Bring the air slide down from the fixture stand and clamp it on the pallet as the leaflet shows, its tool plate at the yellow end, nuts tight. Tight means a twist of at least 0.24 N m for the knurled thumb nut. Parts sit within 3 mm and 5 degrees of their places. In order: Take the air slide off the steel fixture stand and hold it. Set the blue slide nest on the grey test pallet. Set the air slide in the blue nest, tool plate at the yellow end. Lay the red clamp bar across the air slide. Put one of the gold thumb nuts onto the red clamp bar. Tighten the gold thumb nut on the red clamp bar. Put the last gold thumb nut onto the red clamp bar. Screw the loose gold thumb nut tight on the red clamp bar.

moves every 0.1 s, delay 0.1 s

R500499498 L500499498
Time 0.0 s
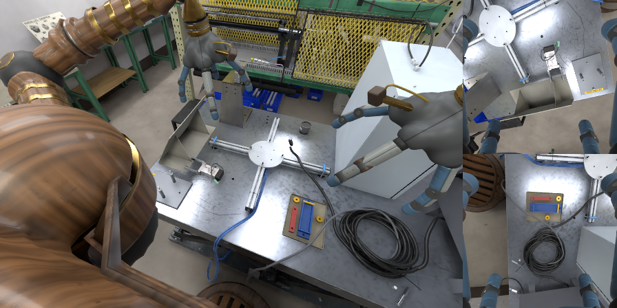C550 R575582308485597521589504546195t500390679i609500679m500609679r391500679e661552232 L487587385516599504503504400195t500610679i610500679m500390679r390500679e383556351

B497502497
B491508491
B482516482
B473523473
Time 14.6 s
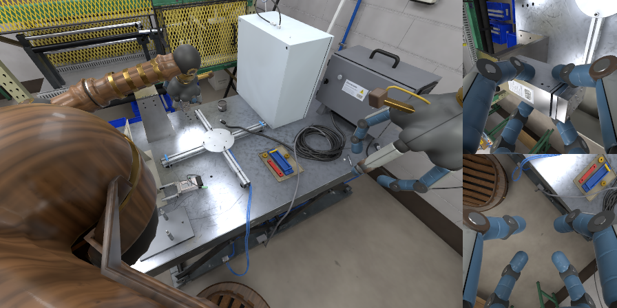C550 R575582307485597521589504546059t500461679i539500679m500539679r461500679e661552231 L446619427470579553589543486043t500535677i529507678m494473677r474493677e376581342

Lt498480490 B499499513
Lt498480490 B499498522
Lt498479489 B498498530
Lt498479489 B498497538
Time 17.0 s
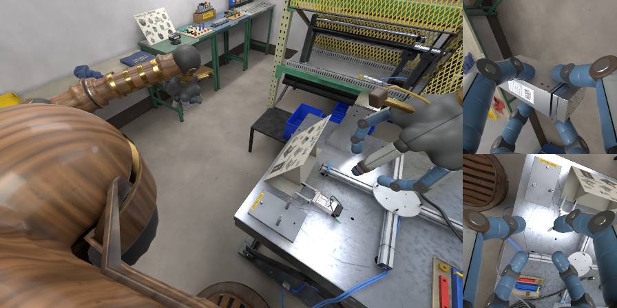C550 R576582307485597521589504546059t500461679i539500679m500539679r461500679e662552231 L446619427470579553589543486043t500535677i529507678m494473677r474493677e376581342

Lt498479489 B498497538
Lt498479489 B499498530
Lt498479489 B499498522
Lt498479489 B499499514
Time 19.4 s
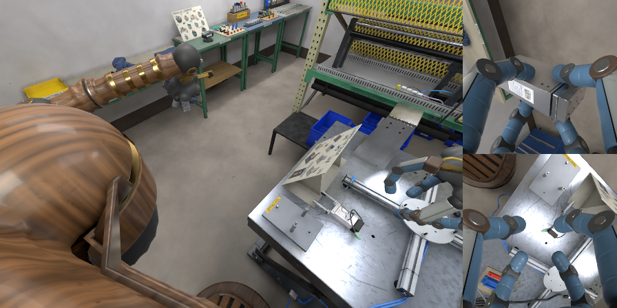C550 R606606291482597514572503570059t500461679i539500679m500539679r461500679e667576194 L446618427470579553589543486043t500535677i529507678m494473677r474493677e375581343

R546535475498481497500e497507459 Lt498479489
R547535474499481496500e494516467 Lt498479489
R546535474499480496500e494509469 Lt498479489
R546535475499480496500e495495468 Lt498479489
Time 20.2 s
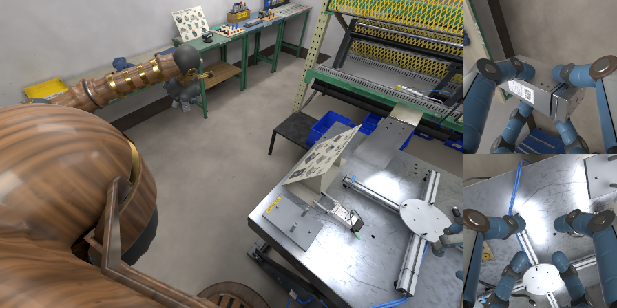C550 R646638270485599501520502598059t500461679i539500679m500539679r461500679e661584164 L446619427470579553589543486043t500535677i529507678m494473677r474493677e375581343

R545535475500480496500e493510484 Lt498479489
R545535475500481496500e493509485 Lt498479489
R545535475501481496500e493508487 Lt498479489
R545536475501480496500e494508489 Lt498479489
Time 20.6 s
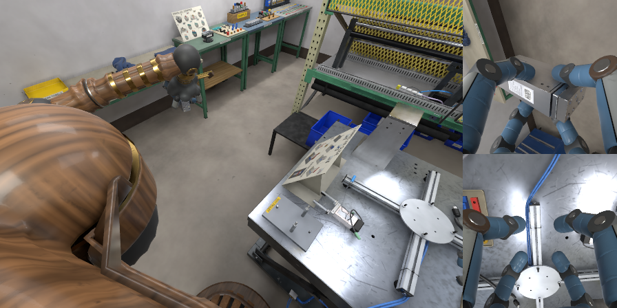C550 R665654259489599498490501600059t500461679i539500679m500539679r461500679e657588156 L446619427470579553589543486043t500535677i529507678m494473677r474493677e375581343

R545536476501480496500e495508492 Lt498479489
R545536476501481496500 Lt498479489
R545536477502481496500e493517494 Lt498479489
R544536476502481496500 Lt498479489
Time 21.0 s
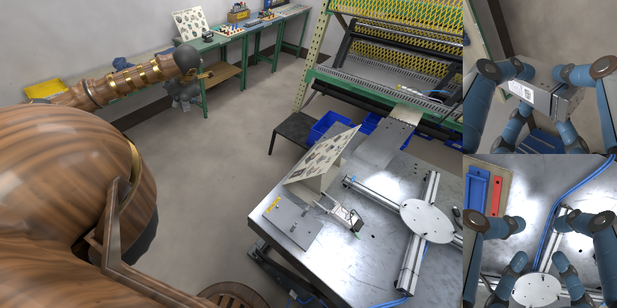C550 R685670249494600497461501592059t500461679i539500679m500539679r461500679e654593152 L446619427470579553589543486043t500535677i529507678m494473677r474493677e375581343

R544536476502481496500 Lt498479489
R544537477502482496500 Lt498479489
R543537477502483497500 Lt498479489
R542537478502487497500e500511508 Lt498479489
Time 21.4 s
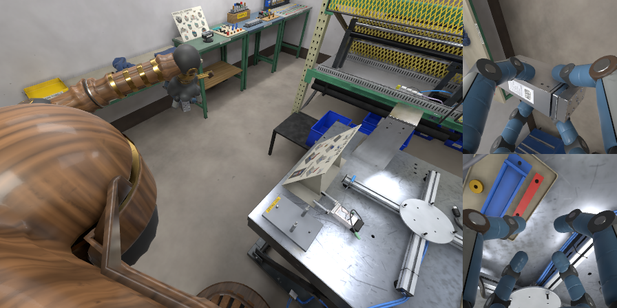C550 R705687239497600498437500577059t500461679i539500679m500539679r461500679e652599152 L446618427470579553589543486043t500535677i529507678m494473677r474493677e375581343

R539536480502492497500e501511511 Lt498479489
R532531484501496498500 Lt498479489
R524527488500498498500 Lt498479489
R513522494 Lt498479489
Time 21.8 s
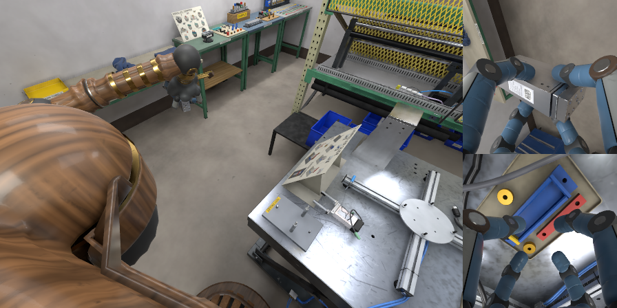C550 R720702230498600500428499569059t500461679i539500679m500539679r461500679e652604157 L446619427470579553589543486043t500535677i529507678m494473677r474493677e375581343

R505517499 Lt498479489
R500509501 Lt498479489
R499503501 Lt498479489
Lt498479489
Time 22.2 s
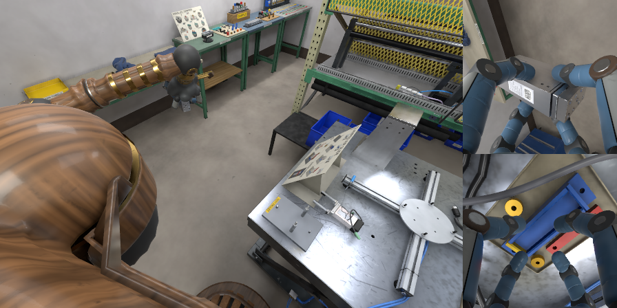C550 R723709229500600500428500569059t500461679i539500679m500539679r461500679e652607159 L446619427470579553589543486043t500535677i529507678m494473677r474493677e375581343

Lt498479489
Lt498479489
Lt498479489
R499499500 Lt498479489
R498499501 Lt498479489
R499499501 Lt498479489
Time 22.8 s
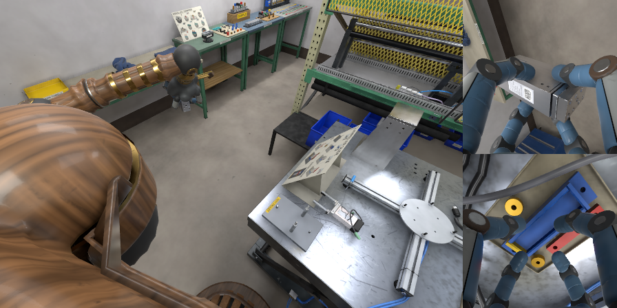C550 R723709230500600500428500569059t500461679i539500679m500539679r461500679e652607159 L446619427470579553589543486043t500535677i529507678m494473677r474493677e375581343

Lt498479489
Lt498479489
Lt498479489
R498504499 Lt498479489
R496517499 Lt498479489
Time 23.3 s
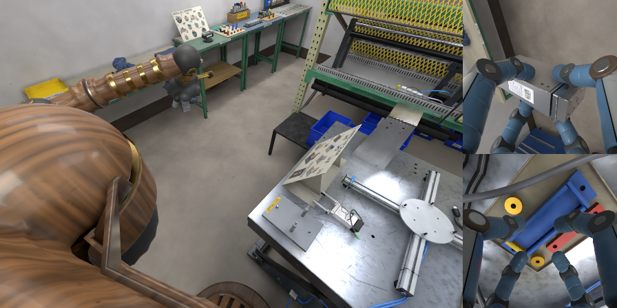C550 R723709230500600500428500569059t500461679i539500679m500539679r461500679e652607159 L446619427470579553589543486043t500535677i529507678m494473677r474493677e375581343

R495527499e498512509 Lt498479489
R496528499 Lt498479489
R498522500t500504500i496500500m500496500r504500500 Lt498479489
R499512499t500510500i491500500m500491500r509500500 Lt498479489
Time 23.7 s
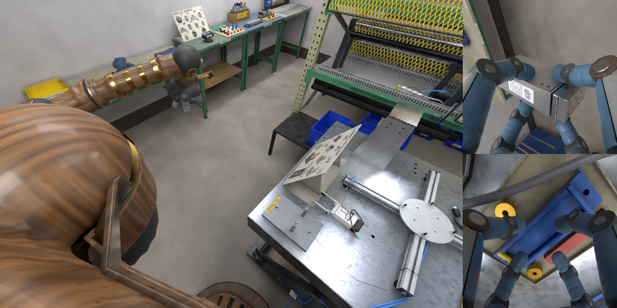C550 R721720230500600500428500569059t500461679i539500679m500539679r461500679e651613163 L446619427470579553589543486043t500535677i529507678m494473677r474493677e375581343

R500503499t500502499i498500499m500498499r502500499 Lt498479489
R500500499501499500500t500507496i489500495m500489495r511500495 Lt498479489
R499500499t500514492i480500489m500478488r520500489 Lt498479489
Rt500521489i473500485m500470484r527500485 Lt498479489
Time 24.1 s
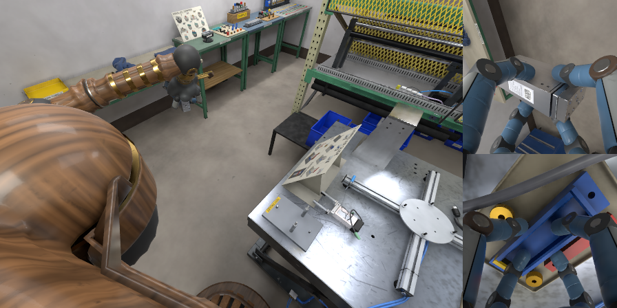C550 R721722230500600500427500569050t500466678i531500676m500535678r469500676e651613163 L446619427470579553589543486043t500535677i529507678m494473677r474493677e375581343

Rt500519490i480500489m500471485r520500489 Lt498479489
Rt500520491i490500496r510500496 Lt498479489
Ri499500501m500471486r501500501 Lt498479489
Lt498479489
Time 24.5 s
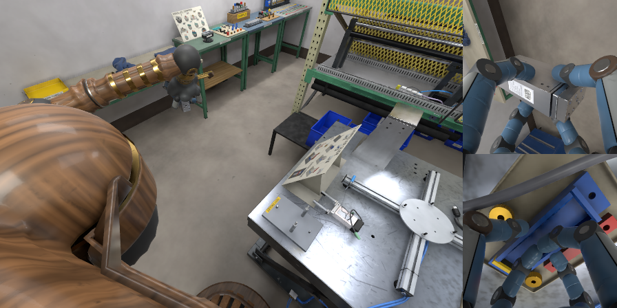C550 R721722230500600500427500569047t500467678i509500666m500534677r491500666e650613163 L446619427470579553589543486043t500535677i529507678m494473677r474493677e375581343

Lt498479489
Lt498479489
R500498499 Lt498479489
R500489499 Lt498479489
R499477499 Lt498479489
R491465502e504483488 Lt498479489
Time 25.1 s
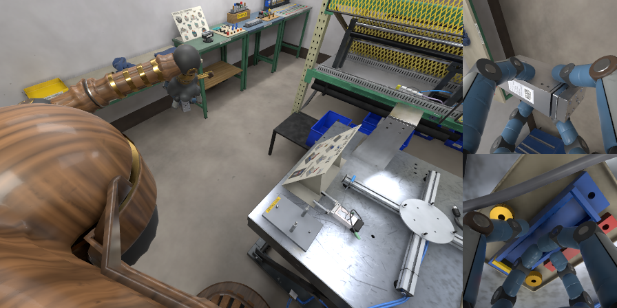C550 R721719230500600500427500569047t500466678i509500666m500534678r491500666e651611161 L446619427470579553589543486043t500535677i529507678m494473677r474493677e375581343

R480459508500500500500e503480485 Lt498479489
R466461514500498500500e500484484 Lt498479489
R453468520500495501500e499489487 Lt498479489
R445477523500490501500e499493491 Lt498479489
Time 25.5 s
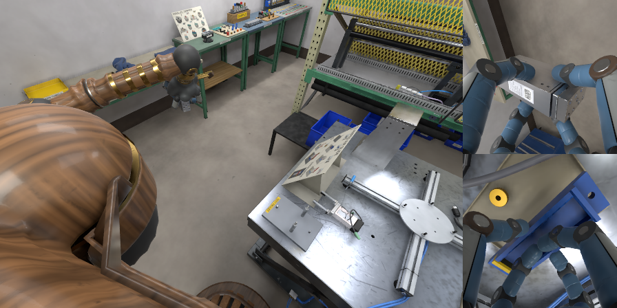C550 R710704235501600500426500567047t500466678i509500666m500534678r491500666e650604152 L446619427470579553589543486043t500535677i529507678m494473677r474493677e375581343

R442483525500485501500e500495496 Lt498479489
R440489526500483501500e502497502 Lt498479489
R439493526500481501500e503500506 Lt498479489
R440494527500480502500e505500511 Lt498479489
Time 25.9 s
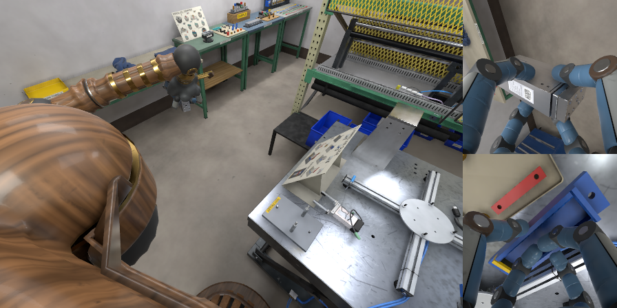C550 R686697246501600500413501549047t500466678i509500666m500534678r491500666e650602150 L446619427470579553589543486043t500535677i529507678m494473677r474493677e375581343

R440494527500480502500e508499517 Lt498479489
R441495529500481501500 Lt498479489
R442495530500481501500 Lt498479489
R444495531500480501500 Lt498479489
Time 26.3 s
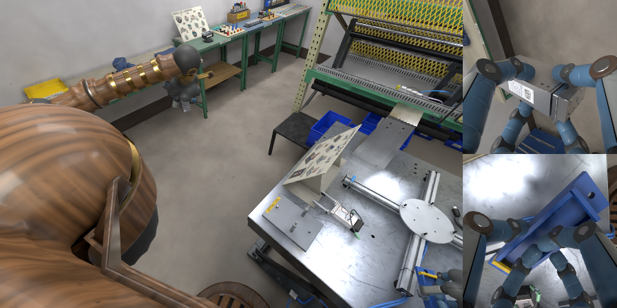C550 R660695259501600500402501522047t500466678i509500666m500534678r491500666e654603158 L446619427470579553589543486043t500535677i529507678m494473677r474493677e375581343

R444495533500480501500 Lt498479489
R445495535500481501500 Lt498479489
R446495536500481501500 Lt498479489
R447495537500481501500 Lt498479489
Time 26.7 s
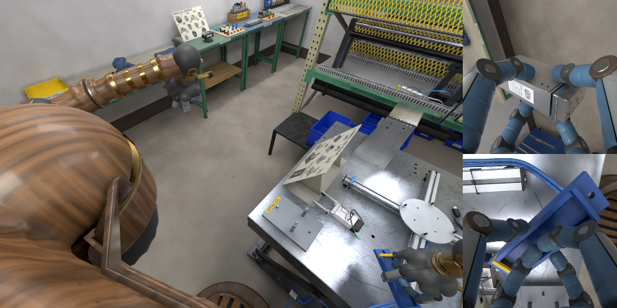C550 R636693274501600499400501492047t500466678i509500666m500534678r491500666e658605177 L446619427470579553589543486043t500535677i529507678m494473677r474493677e375581343

R449494539500481500500 Lt498479489
R451494540500481500500 Lt498479489
R452495542500481501500 Lt498479489
R453495543500481501500e495500567 Lt498479489
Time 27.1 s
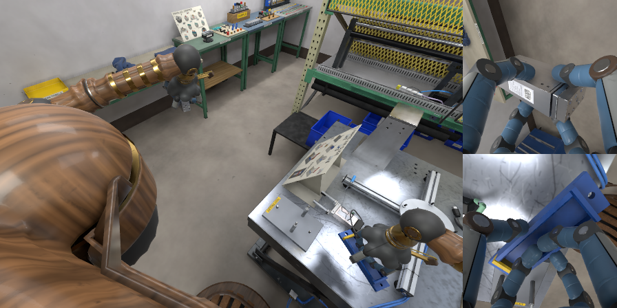C550 R614691292501600499407501464047t500466678i509500666m500534678r491500666e660607204 L446619427470579553589543486043t500535677i529507678m494473677r474493677e375581343

R454495543501481500500e491498567 Lt498479489
R455497544501481500500 Lt498479489
R455498544501482501500 Lt498479489
R455502544501485501500 Lt498479489
